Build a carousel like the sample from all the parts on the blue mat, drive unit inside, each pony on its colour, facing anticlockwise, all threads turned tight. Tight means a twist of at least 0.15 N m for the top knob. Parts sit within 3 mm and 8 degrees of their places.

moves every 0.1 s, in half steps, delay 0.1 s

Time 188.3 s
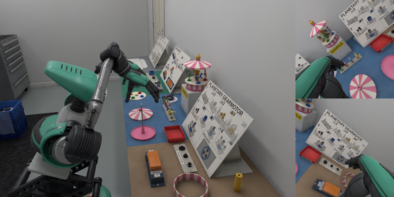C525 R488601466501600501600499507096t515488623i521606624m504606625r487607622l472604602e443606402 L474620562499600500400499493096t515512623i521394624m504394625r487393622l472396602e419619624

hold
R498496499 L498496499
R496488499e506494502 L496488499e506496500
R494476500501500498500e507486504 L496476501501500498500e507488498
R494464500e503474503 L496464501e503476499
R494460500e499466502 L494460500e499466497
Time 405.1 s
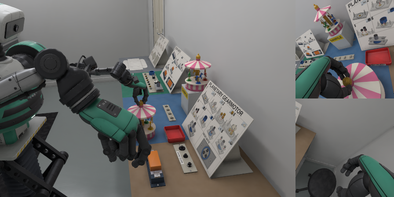C525 R482576347500600500598500481034t515522624i524572626m506571625r490540566l479539560e383555325 L484631518501600500424501435017t516470624i524438625m506438624r490460563l479461557e403599561

L500514500499526502500t501480493i498511496m499509496r500500497l501499498
L500514500501530503500t501477492i498512496m499510496r500500497l500500498
L500514500501530503500t501474490i498514495m500511496r500500497l500500498
L500514500499530502500m500511496l500500498
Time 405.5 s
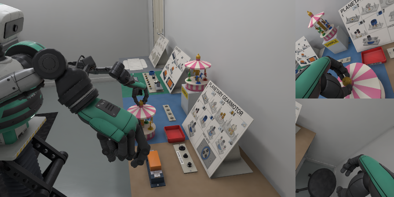C525 R482577347500600500598500481034t515522624i524572626m506571625r490540566l479539560e383555325 L484631518501600500414501450016t517470624i524439625m505439624r490460560l479460554e400597564

L500514500499530502500t500474490r500499498l500499498
L500514500499530502500t499475490
L500514500499524502500
L500514500499514502500r499499499l500499499
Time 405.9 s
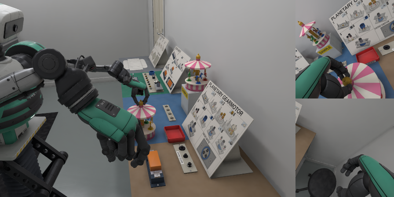C525 R482576347500600500598500481034t515522624i524572626m506571625r490540566l479539560e383555325 L484631518501600500405501468016t517470623i524439625m505439624r490459558l479459552e396594567

hold
hold
L501514498499514502500t498475490m500510496r500498499
L501514498501528503500e485482514
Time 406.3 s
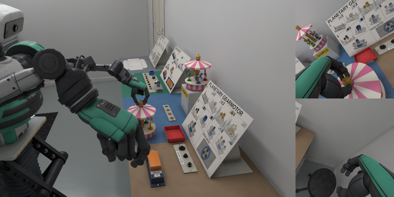C525 R482576347500600500598500481034t515522624i524572626m506571625r490540566l479539560e383555325 L484631518501600500404501471016t517470623i524439625m505439624r490459557l478458551e395594568

L500514500501536503500
L500512500499538502500
L500514500499536502500
L500514500499536502500
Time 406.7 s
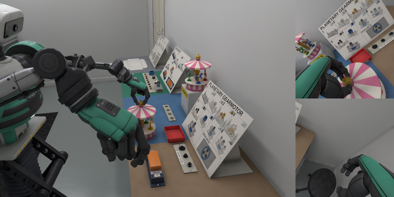C525 R482576347500600500598500481034t515522624i524572626m506571625r490540566l479539560e383555325 L484631518501600500400501495016t517470623i524439625m505439624r490457556l478458551e392589571

L500512500499536502500
L500514500499538502500t497475490m501509496
L501514498502538501500
L501512498502538501500t495475491
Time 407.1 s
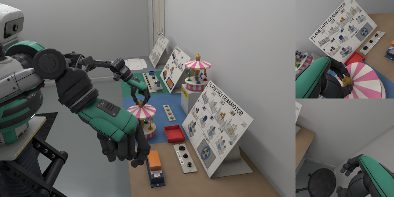C525 R482576347500600500598500481034t515522624i524572626m506571625r490540566l479539560e383555325 L484631518501600500402501520015t519470623i524439625m505440624r490457556l478458551e390587572

L500512500499536502500
L500512500499534502500
L500512500499524502500t493475490m500509497
hold
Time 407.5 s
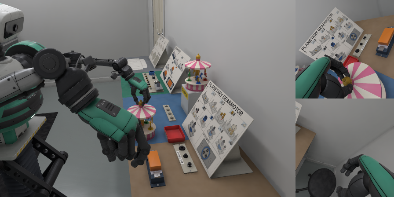C525 R482576348500600500598500481034t515522624i524572626m506571625r490540566l479539560e383555325 L484631518501600500409501541015t519470623i524439625m506440623r490457556l478458551e390586572

hold
hold
L498514499499504502500
L498516499501508503500t491475490
L498516499501514503500
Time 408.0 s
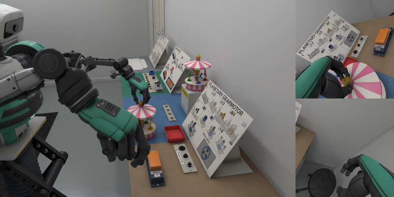C525 R482576347500600500598500481034t515522624i524572626m506571625r490540566l479539560e383555325 L484631518501600499410501544015t519470623i524439625m505440624r490457556l478458551e390586572

L498516499501522503500
L500516500499526502500
L500516500499526502500
Lt490475490m501508497
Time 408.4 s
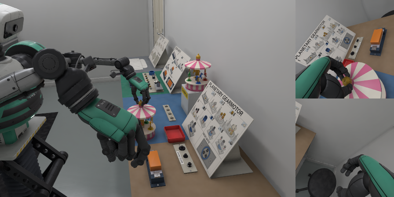C525 R482576347500600500598500481034t515522624i524572626m506571625r490540566l479539560e383555325 L484632518501600500417501556015t519470623i524439625m505440624r490457556l478458551e390587572

L500516500501508503500
hold
hold
L498510499499490502500t497482494i498510497m500506498
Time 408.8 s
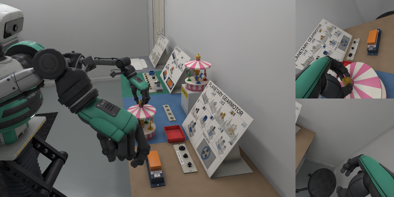C525 R482576347500600500598500481034t515522624i524572626m506571625r490540566l479539560e383555325 L484632518502600500420501559015t519470623i524439625m506440624r490457556l478458551e391587572

L498504499499478502500t497493498i499504499m500502499
L500504500499482502500t500501500i500499500m500499500
Lt500501500i500499500m500499500
Lt500501500i500498500m500498500
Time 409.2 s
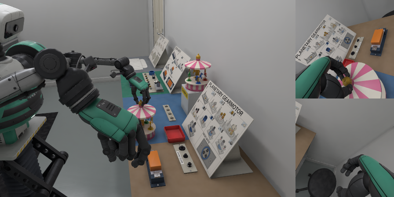C525 R483577348500600500598500481034t515522624i524572626m506571625r490540566l479539560e383555325 L484631518501600500414501550019t519472624i524437625m505439624r490457556l478458551e390586572

Lt500502500i500498500m500498500
L500500500t499504500i500494500m500495500r500501501l500501501
L498480499t498505500m501493501r500501502l500500503
L498454499t497502501i500497500m501496501r500502506l501502505
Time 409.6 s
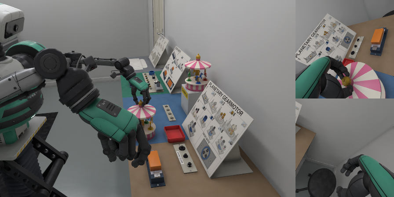C525 R483576348500600500598500481034t515522624i524572626m506571625r490540566l479539560e383555325 L484632518500600500414501550026t518475624i524433625m505434624r490458557l478459552e390586572

L493430515500498500500t498505501i500494500m501493501r500501504l500501503
L483420532t498510500i500489500m500489500l501502504
L471420556500496500500t499510500m500489500r500500502
L460426571500494500500l501501503
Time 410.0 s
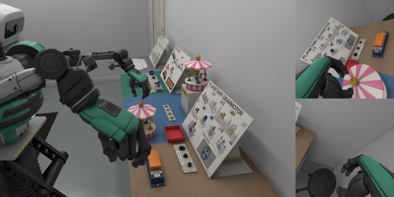C525 R483577347500600500598500481034t515522624i524572626m506571625r490540566l479539560e383555325 L482618522501600500413501550044t515482624i524424625m506424625r490459561l478461557e386579575

L452434581499494502500r500500502
L449442584499496502500r500500502l500500502
L450454589499496502500r500500502
L453466592500494500500r500500502e423426496
